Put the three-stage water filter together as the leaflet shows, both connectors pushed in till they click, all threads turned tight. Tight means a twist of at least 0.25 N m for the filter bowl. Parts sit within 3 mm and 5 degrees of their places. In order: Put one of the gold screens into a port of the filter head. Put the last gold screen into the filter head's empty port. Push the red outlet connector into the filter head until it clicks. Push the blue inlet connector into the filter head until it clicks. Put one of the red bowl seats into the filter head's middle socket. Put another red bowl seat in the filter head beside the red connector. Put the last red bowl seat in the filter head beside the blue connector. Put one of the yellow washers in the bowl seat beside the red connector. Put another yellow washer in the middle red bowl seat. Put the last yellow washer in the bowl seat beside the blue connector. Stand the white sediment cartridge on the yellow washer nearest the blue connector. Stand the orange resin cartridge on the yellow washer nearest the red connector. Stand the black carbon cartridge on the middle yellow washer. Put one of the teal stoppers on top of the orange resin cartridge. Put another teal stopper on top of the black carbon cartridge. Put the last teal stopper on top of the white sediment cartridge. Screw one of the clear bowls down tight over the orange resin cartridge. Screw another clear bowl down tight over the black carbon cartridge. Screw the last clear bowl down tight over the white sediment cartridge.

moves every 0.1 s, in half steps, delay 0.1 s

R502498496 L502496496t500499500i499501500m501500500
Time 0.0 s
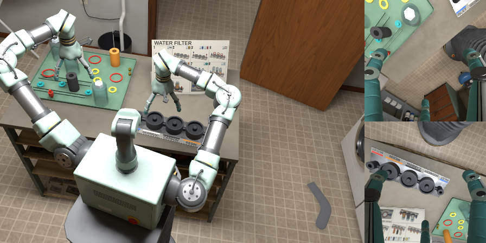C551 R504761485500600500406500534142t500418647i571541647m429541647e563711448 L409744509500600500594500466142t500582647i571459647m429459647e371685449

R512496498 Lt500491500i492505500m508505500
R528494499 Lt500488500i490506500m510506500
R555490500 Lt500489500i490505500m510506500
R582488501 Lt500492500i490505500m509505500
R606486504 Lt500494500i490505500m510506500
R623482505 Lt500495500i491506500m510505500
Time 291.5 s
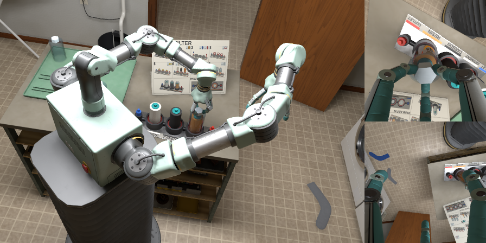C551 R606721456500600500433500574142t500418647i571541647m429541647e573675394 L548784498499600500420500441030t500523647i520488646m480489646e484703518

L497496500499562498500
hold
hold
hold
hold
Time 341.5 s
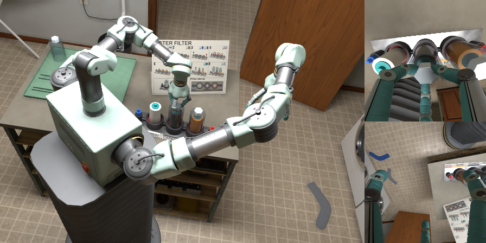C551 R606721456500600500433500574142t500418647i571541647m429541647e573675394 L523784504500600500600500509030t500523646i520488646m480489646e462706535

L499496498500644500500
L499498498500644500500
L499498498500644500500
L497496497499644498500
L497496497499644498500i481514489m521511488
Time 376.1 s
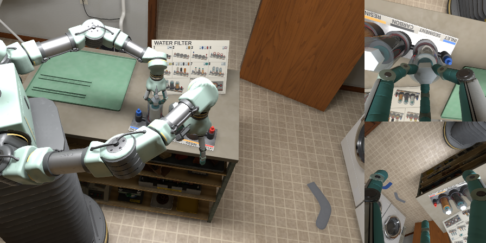C551 R531721408500600500463500593142t500418647i571541647m429541647e479675361 L497783510500600500415500447030t500523646i520488646m481488646e430705524

hold
Lt500487494i485510492m517507492
Lt500496499i495504498m506503498
Lt500501500i501500500m499500500
Lt500502500i502499500m498499500
Lt500502500i503498500m498498500
L496498498t500503500i503498500m497497500
Lt500506500i506497500m494496500
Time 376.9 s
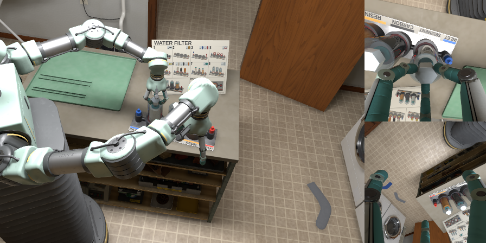C551 R531721408500600500463500593142t500418647i571541647m429541647e479675361 L498783510500600500415500447037t500527647i522487646m478487647e430705523

hold
hold
hold
L494498500500498500500
L494496500500484500500
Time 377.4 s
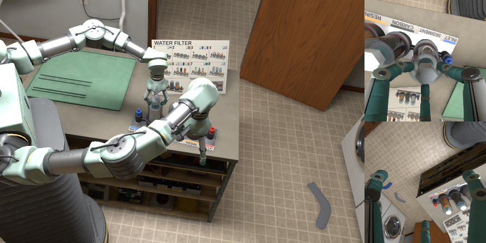C551 R531721408500600500463500593142t500418647i571541647m429541647e479675361 L497783510500600500415500447049t500533647i528484646m472484647e430705523

L496496501500464500500
L496496501500430500500
L496496501500396500500
L494498500500374500500
L496498498500362500500
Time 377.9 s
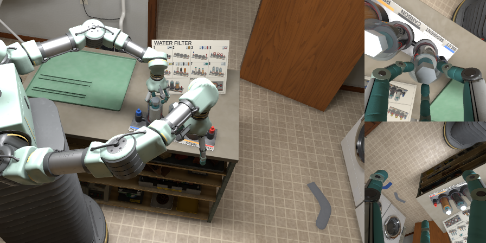C551 R531721408500600500463500593142t500418647i571541647m429541647e479675361 L497783510500600500442500419049t500533647i528484646m472484647e430705524

L497498500500358500500
L497496500502356499500
L496496501502356499500
L494496500500356500500
L494498500500356500500
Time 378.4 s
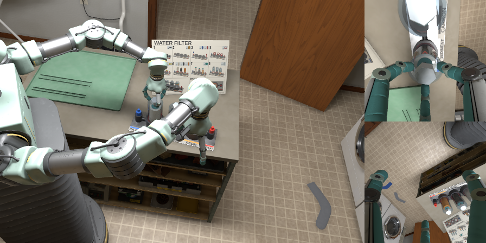C551 R531721408500600500463500593142t500418647i571541647m429541647e479675361 L497783510500600500543500410049t500533647i528484646m472484647e429706524

L497498500500356500500
L497498500500356500500
L497496500500356500500
L496496498500356500500
L496496501500356500500e505520496
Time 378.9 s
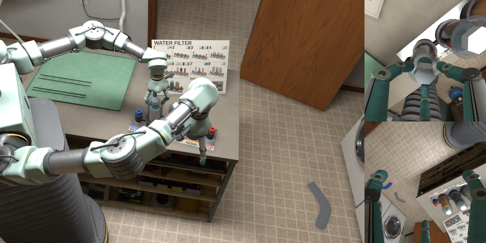C551 R531721408500600500463500593142t500418647i571541647m429541647e479675361 L497783510500600500597500475049t500533647i528484646m472484647e429707524

L496498501500356500500
L494498500500354500500
L496498498500354500500
L496498498500356500500
L497498500500356500500
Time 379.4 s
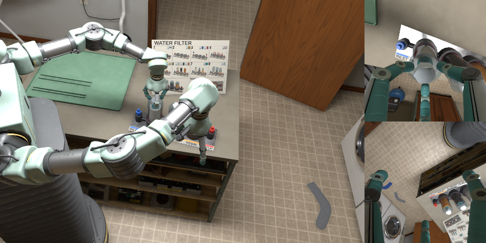C551 R531721408500600500463500593142t500418647i571541647m429541647e479675361 L497783510500600500574500567049t500533647i528484646m472484647e429709525

L497498500500356500500
L496498501500356500500
L496496501500356500500
L494498500500356500500
L494498500500356500500
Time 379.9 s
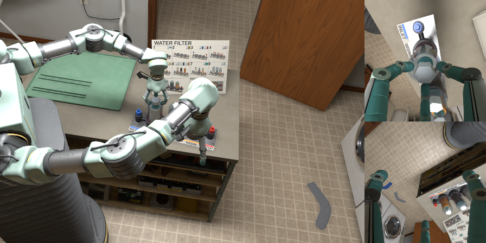C551 R531721408500600500463500593142t500418647i571541647m429541647e479675361 L497783510500600500486500599049t500533647i528484646m472484647e429712526

L496498498500356500500
L497496500500362500500
L497496500500398500500
hold
hold
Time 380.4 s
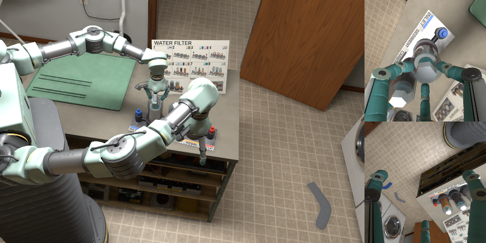C551 R531721408500600500463500593142t500418647i571541647m429541647e479675361 L497783510500600500415500552049t500533647i528484646m472484647e428714526

hold
hold
hold
Lt500495500i497502500m504502500
Lt500494500i496502500m504503500
Lt500494500i496502500m504503500
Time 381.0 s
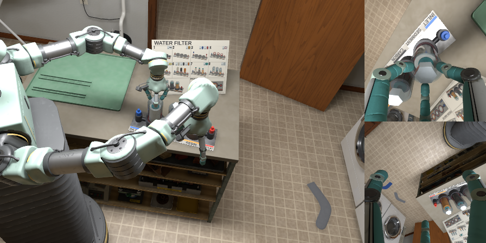C551 R531721408500600500463500593142t500418647i571541647m429541647e479675361 L497783510500600500412500547043t500529647i526485646m474485647e428714526

Lt500494500i496502500m504503500
Lt500494500i496502500m504502500
Lt500499499i496503500m505502500
Li496503500m505502500
Lt500497499i499501500m501501500
Lt500490497i492505496m508505496
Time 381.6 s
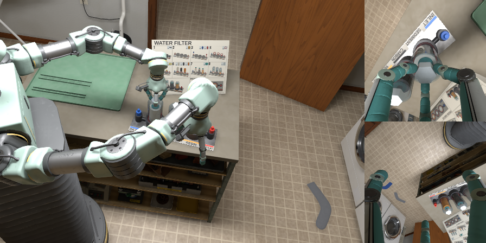C551 R531721408500600500463500593142t500418647i571541647m429541647e479675361 L497783510500600500412500547033t500526647i521488647m479488647e428714526

Lt500483494i484509491m516509491
L496498501500506500500t500479491i478512488m521512488
L497498500500544500500
L497496500500588500500t500481492i480512489
L497498500500624500500i480513489
L497498500500640500500
